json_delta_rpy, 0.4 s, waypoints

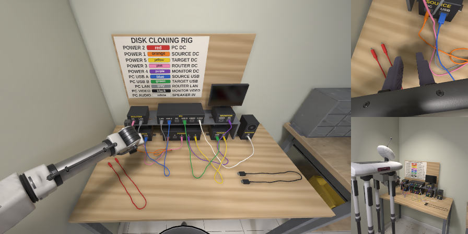R 641 304 152, 45 35 -82, 63 -77 1, 24. Base. Camera 255 14 672, 78 13 -61, 16 -99 0

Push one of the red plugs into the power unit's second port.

{"arm": {"position": {"x": -14.6, "y": 104.3, "z": -93.7}, "rotation": {"roll": 2.4, "pitch": -3.0, "yaw": 13.8}}, "base": {"forward": 0.3, "left": 0.1, "turn_left": 0.0}}
